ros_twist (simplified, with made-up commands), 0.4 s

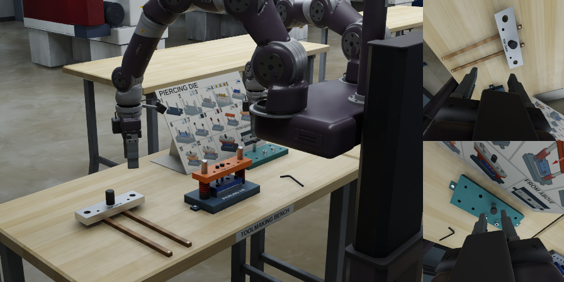R 529 -298 96, -1 0 -100, 70 -71 -1, 33. L 452 315 185, 1 0 -100, 85 -52 1, 70. Base. Camera -702 1198 736, 66 -68 -33, -72 -69 0

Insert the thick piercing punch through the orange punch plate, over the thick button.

right_twist: {linear: {x: -0.001, y: 0.000, z: -0.013}, angular: {x: 0.00, y: 0.01, z: 0.00}}
right_gripper: {position: 0.034}
left_twist: {linear: {x: -0.001, y: 0.001, z: 0.000}, angular: {x: 0.00, y: 0.00, z: 0.00}}
left_gripper: {position: 0.070}
cmd_vel: {linear: {x: 0.000, y: 0.000}, angular: {z: 0.000}}
